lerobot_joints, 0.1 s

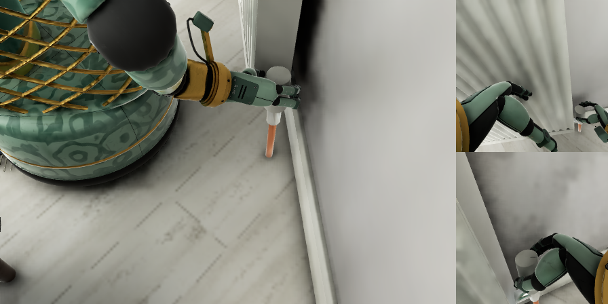R joints 48 36 50 85 -42 66 26, 386 -145 238, 48 62 -62, 79 -62 0, 51, tips 13 8 104, 18 71 106, 3 71 105. L joints 123 -5 67 143 63 84 2, 289 -15 483, 11 -36 -93, -93 -36 3, 81, tips 13 10 103, 18 -89 104, 3 -89 105. Torso joints 231. Camera 289 -577 766, 1 50 -86, 100 -7 -2
{"right_j1.pos": 47.9, "right_j2.pos": 36.0, "right_j3.pos": 50.1, "right_j4.pos": 85.4, "right_j5.pos": -42.3, "right_j6.pos": 65.7, "right_j7.pos": 25.7, "right_grip.pos": 63, "right_thumb_x.pos": 12.8, "right_thumb_y.pos": 7.7, "right_thumb_z.pos": 104.4, "right_index_x.pos": 17.6, "right_index_y.pos": 70.8, "right_index_z.pos": 105.6, "right_middle_x.pos": 3.4, "right_middle_y.pos": 71.0, "right_middle_z.pos": 105.1, "left_j1.pos": 122.5, "left_j2.pos": -4.8, "left_j3.pos": 67.5, "left_j4.pos": 143.5, "left_j5.pos": 62.8, "left_j6.pos": 83.6, "left_j7.pos": 1.9, "left_grip.pos": 100, "left_thumb_x.pos": 12.7, "left_thumb_y.pos": 10.3, "left_thumb_z.pos": 103.3, "left_index_x.pos": 17.8, "left_index_y.pos": -89.0, "left_index_z.pos": 104.3, "left_middle_x.pos": 3.4, "left_middle_y.pos": -89.5, "left_middle_z.pos": 105.3, "t1.pos": 230.7}

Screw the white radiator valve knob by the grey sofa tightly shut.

{"right_j1.pos": 50.3, "right_j2.pos": 38.0, "right_j3.pos": 47.1, "right_j4.pos": 82.8, "right_j5.pos": -51.2, "right_j6.pos": 58.6, "right_j7.pos": 30.3, "right_grip.pos": 63, "right_thumb_x.pos": 12.8, "right_thumb_y.pos": 8.3, "right_thumb_z.pos": 104.4, "right_index_x.pos": 18.1, "right_index_y.pos": 71.2, "right_index_z.pos": 105.5, "right_middle_x.pos": 3.4, "right_middle_y.pos": 70.8, "right_middle_z.pos": 105.0, "left_j1.pos": 122.5, "left_j2.pos": -4.8, "left_j3.pos": 67.4, "left_j4.pos": 143.5, "left_j5.pos": 62.8, "left_j6.pos": 83.6, "left_j7.pos": 2.0, "left_grip.pos": 100, "left_thumb_x.pos": 12.7, "left_thumb_y.pos": 10.3, "left_thumb_z.pos": 103.3, "left_index_x.pos": 17.8, "left_index_y.pos": -89.0, "left_index_z.pos": 104.3, "left_middle_x.pos": 3.4, "left_middle_y.pos": -89.5, "left_middle_z.pos": 105.3, "t1.pos": 230.7}
